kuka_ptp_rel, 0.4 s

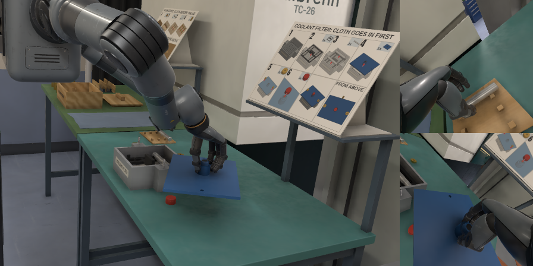R joints 22 88 -66 131 13 -38 73, 449 -240 955, 1 0 -100, 97 26 1, 27, tips 17 22 124, 25 67 125, 6 65 125, -14 59 121. L joints 37 60 -64 60 73 -21 14, 639 482 847, 1 -1 -100, -100 0 -1, 44, tips 16 -17 124, 26 -77 125, 6 -77 125, -15 -77 121. Torso joints 786. Base. Camera -104 -1200 1366, 46 84 -28, 89 -45 10

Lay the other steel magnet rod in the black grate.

R: GRIP(12.4)
L: PTP_REL {A1 -0.04, A2 -0.58, A3 -0.04, A4 -0.66, A5 0.01, A6 0.24, A7 -0.23}
L: GRIP(33.2)
L: SET_thumb({thumb_x -0.1, thumb_y -5.5, thumb_z 0.0})
L: SET_index({index_x -1.0, index_y 5.3, index_z 0.0})
L: SET_middle({middle_x 0.0, middle_y 4.5, middle_z -0.7})
L: SET_ring({ring_x 0.1, ring_y 5.0, ring_z 0.0})
